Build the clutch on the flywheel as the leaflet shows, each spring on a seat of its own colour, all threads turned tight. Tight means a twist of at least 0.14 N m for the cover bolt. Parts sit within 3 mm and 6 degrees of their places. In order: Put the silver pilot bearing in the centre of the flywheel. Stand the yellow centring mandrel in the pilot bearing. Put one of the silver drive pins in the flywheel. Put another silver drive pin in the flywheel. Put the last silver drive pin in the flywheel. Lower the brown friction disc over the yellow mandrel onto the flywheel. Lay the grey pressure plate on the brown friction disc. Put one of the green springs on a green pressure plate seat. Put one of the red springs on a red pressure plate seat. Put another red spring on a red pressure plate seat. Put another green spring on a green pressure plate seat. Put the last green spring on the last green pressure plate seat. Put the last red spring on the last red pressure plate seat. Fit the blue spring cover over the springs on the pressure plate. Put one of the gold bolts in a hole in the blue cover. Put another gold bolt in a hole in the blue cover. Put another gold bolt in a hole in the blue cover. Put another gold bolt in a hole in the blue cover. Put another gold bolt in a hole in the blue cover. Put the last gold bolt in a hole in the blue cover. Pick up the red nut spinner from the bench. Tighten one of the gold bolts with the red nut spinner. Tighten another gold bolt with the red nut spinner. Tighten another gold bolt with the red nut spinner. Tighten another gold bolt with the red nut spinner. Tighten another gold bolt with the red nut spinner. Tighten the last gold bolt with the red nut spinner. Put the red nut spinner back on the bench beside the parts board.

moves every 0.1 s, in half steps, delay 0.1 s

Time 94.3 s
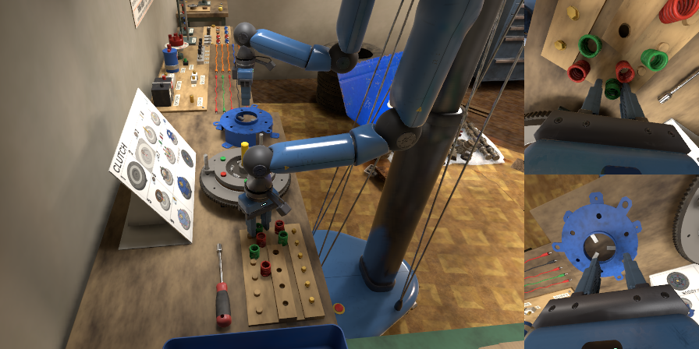C538 R486644541500600500496500400042e564599530 L499677416500600500416500445034e576599422

hold
hold
hold
hold
hold
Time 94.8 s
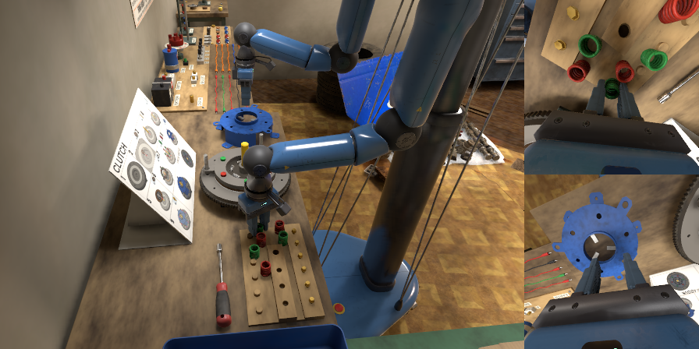C538 R486644541500600500496500400042e564599530 L499677416500600500416500445025e576599422

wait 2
L500482500
L500466500
L502460499
L499458504
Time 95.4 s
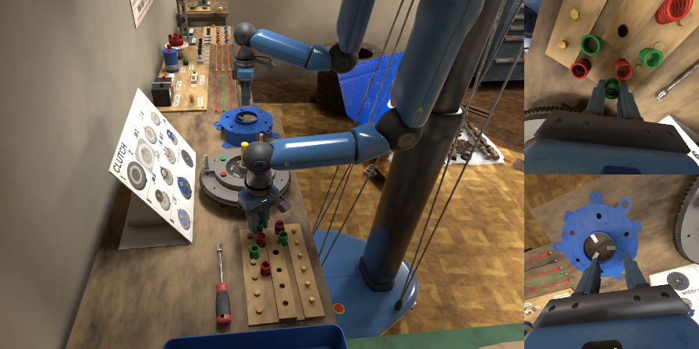C538 R486644541500600500496500400042e564599530 L499673416500600500416500445025e577599422

L490456525
L477454549
L466448570
L457442586
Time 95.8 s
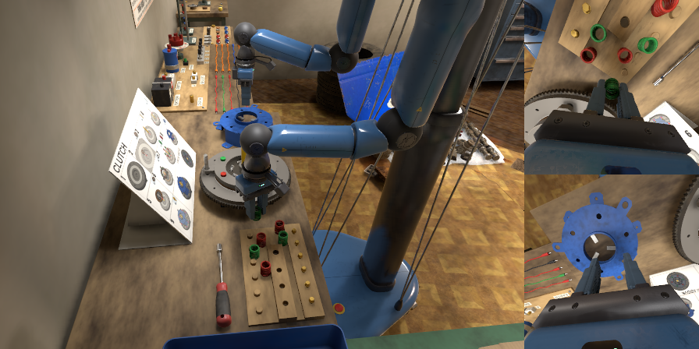C538 R486644541500600500496500400042e564599530 L497665419500600500416500445025e576599422

L453448594
L453456598
L452470601
L450484603
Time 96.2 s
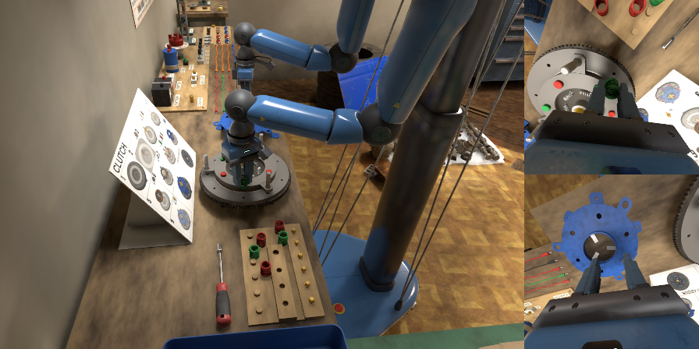C538 R486644541500600500496500400042e564599530 L486652441500600499416500445025e564597425

L451494605
L450496603
L458496588
L469500567
